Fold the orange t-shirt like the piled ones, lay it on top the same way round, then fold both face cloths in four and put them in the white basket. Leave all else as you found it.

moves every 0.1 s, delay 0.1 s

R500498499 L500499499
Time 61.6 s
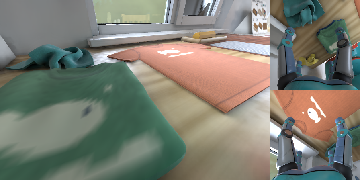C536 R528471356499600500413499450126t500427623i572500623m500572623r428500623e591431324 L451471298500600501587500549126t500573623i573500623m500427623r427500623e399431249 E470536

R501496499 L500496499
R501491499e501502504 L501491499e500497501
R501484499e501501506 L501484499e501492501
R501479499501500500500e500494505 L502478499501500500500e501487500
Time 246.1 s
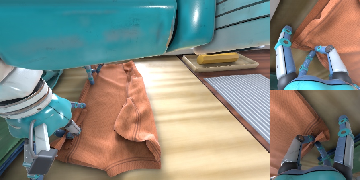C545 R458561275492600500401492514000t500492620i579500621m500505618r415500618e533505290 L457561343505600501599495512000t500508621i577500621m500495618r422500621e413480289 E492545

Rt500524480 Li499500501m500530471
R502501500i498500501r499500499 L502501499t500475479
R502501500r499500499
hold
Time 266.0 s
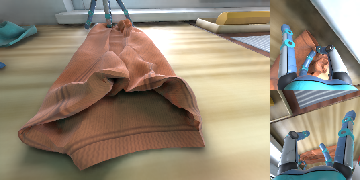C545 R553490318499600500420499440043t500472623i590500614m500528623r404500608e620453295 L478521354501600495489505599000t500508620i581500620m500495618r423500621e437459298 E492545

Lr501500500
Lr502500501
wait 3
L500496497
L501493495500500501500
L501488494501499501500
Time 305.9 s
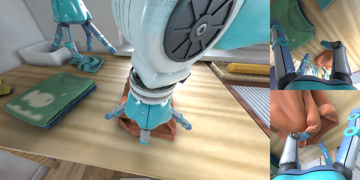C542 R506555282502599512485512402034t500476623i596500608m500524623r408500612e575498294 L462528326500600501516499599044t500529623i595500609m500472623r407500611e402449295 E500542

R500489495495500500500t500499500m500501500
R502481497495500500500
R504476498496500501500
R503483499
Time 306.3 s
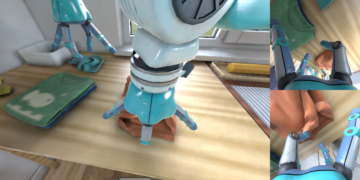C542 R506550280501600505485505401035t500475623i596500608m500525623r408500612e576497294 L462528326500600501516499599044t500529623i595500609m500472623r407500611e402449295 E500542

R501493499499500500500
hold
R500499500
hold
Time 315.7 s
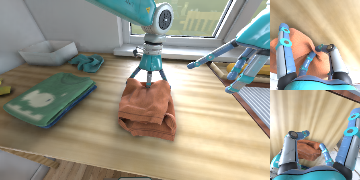C542 R555533295500600500437500422043t500471623i596500608m500528623r408500612e625480275 L514562326498599488515512598000t500509619i584500618m500496615r418500619e459482295 E500542

L499500498t500480487i499500501m500522484r497500498
L499501497t500480488m500521485
L500501497t500478484i501500499m500525480
L500501497t500476481i502500499m500528475
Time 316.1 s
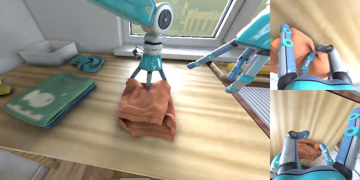C542 R555533295500600500437500422043t500471623i596500608m500528623r408500612e625480275 L514561326498599488515512598000t500509621i583500619m500495618r419500620e459482295 E500542

L500501497t500475480m500530473
L499501497t500475479m500530472
Lm500530471
L500500497
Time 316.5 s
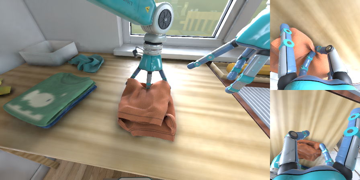C542 R555533295500600500437500422043t500471623i596500608m500528623r408500612e625480275 L514561325498599488515512598000t500508621i583500619m500495618r419500620e458482295 E500542

hold
L500501498
L500501499
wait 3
L500495498
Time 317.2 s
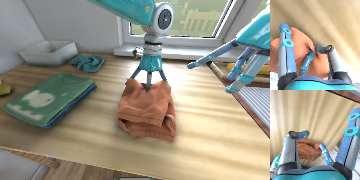C542 R555533295500600500437500422043t500471623i596500608m500528623r408500612e625480275 L514561325498599488515512598000t500508621i584500618m500495618r418500620e458481295 E500542

L500491497501501500500
L500486497502501500500
L499482497502500499500
L499476497503500499500
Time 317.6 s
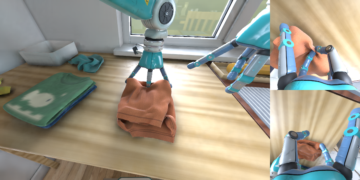C542 R555533295500600500437500422043t500471623i596500608m500528623r408500612e625480275 L514557324498599490516511598000t500508621i584500618m500495618r418500620e456478296 E500542

L499473497
L499472496502500500500
L499473494502500500500
L499472493503500499500
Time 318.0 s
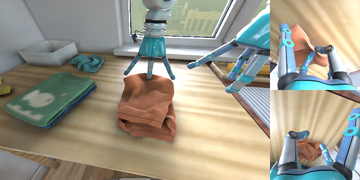C542 R555533295500600500437500422043t500471623i596500608m500528623r408500612e625480275 L513547323499600493516507598000t500508621i584500618m500495618r418500620e452470299 E500542

L499472493
L499472493502500500500
L498473493502500500500
L498473494503500500500
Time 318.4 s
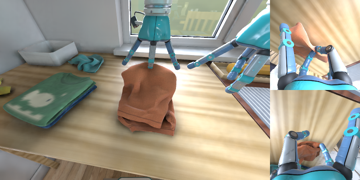C542 R555533295500600500437500422043t500471623i596500608m500528623r408500612e625480275 L513535320499600497517503599000t500508621i584500618m500495618r418500619e448461300 E500542

L498472495
L499471497501500500500
L498471499501500500500
L497471500
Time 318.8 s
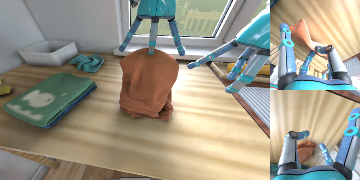C542 R555533295500600500437500422043t500471623i596500608m500528623r408500612e625480275 L512523319500600500516500599000t500508621i584500618m500495618r418500619e445452299 E500542

L495470501500501500500
L494471501m500530471
L493474501
L491478503500501500500
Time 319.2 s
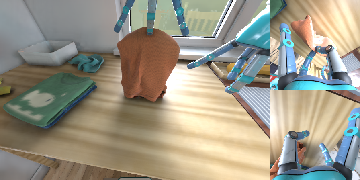C542 R555533295500600500437500422043t500471623i596500608m500528623r408500612e625480275 L510511319500600500517500598000t500508621i584500618m500495618r418500619e442445298 E500542

L488481504
L485483506500501500500
L482485508500502500500
L480489509500502500500
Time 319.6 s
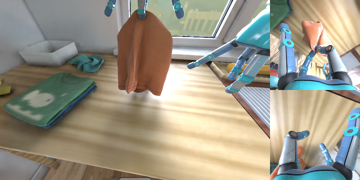C542 R555533295500600500437500422043t500471623i596500608m500528623r408500612e625480275 L504504322500600500519500598000t500508621i584500618m500495618r418500619e437441298 E500542

L481493509
L484495508500501500500
L488496506
L494497503
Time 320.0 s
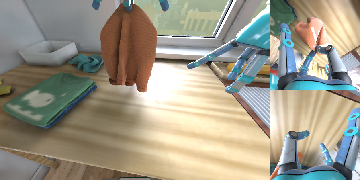C542 R555533295500600500437500422043t500471623i596500608m500528623r408500612e625480275 L497501326500600500521500598000t500508621i584500618m500495618r417500619e431440298 E500542

L498498500
hold
hold
hold
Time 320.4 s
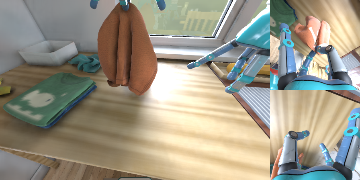C542 R555533295500600500437500422043t500471623i596500608m500528623r408500612e625480275 L495501326500600500521500598000t500508621i584500618m500495618r417500619e429440298 E500542

hold
hold
hold
hold
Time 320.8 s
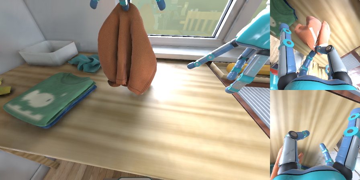C542 R555533295500600500437500422043t500471623i596500608m500528623r408500612e625480275 L495501326500600500521500598000t500508621i584500618m500495618r417500619e429440298 E500542

hold
hold
hold
hold
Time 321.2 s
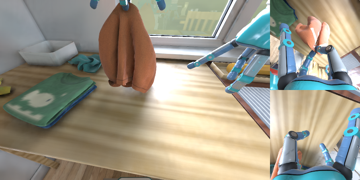C542 R555533295500600500437500422043t500471623i596500608m500528623r408500612e625480275 L496501326500600500521500598000t500508621i584500618m500495618r417500619e429440298 E500542

hold
hold
hold
hold
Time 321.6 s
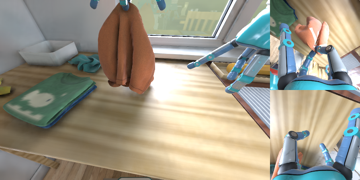C542 R555533295500600500437500422043t500471623i596500608m500528623r408500612e625480275 L496501326500600500521500598000t500508621i584500618m500495618r417500619e429440298 E500542

hold
hold
hold
hold
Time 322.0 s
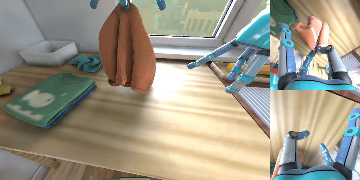C542 R555533295500600500437500422043t500471623i596500608m500528623r408500612e625480275 L496501326500600500521500598000t500508621i584500618m500495618r417500619e429440298 E500542

hold
hold
hold
hold
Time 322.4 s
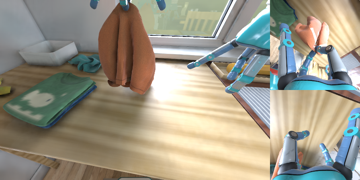C542 R555533295500600500437500422043t500471623i596500608m500528623r408500612e625480275 L496501326500600500521500598000t500508621i584500618m500495618r417500619e429440298 E500542

hold
hold
hold
hold
